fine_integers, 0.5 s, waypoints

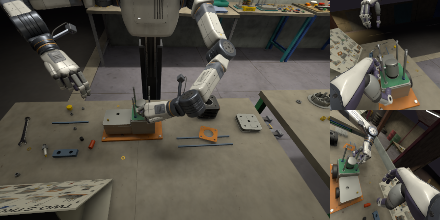R 547 -257 270, 12 12 -99, 70 69 17, 52, tips 15 13 125, 24 80 126, 6 80 125, -10 40 66, -21 40 60. L 539 -20 133, -49 -18 -85, -12 98 -15, 36, tips 15 -12 111, 15 -82 112, 7 -44 74, -10 -40 66, -21 -39 59. Base. Camera 992 -19 626, -69 10 -72, 9 99 5
54671,-25686,26950,11867,28276,2417,5154,1500,1333,12460,2366,7972,12550,625,8000,12547,-969,4011,6615,-2101,3953,5952,53907,-1980,13344,1032,-26088,2322,3565,1499,-1213,11112,1467,-8189,11157,667,-4368,7401,-961,-4002,6597,-2121,-3935,5934,0,0,0

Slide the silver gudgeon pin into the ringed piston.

54579,-25663,27009,11844,28233,2433,5218,1512,1310,12459,2364,7983,12552,633,8047,12546,-975,4009,6591,-2162,3959,5884,52381,-1884,13378,440,-26098,2240,2129,1495,-1135,11144,1848,-7123,11114,667,-4369,7412,-965,-3993,6595,-2100,-3945,5934,1,-53,-1
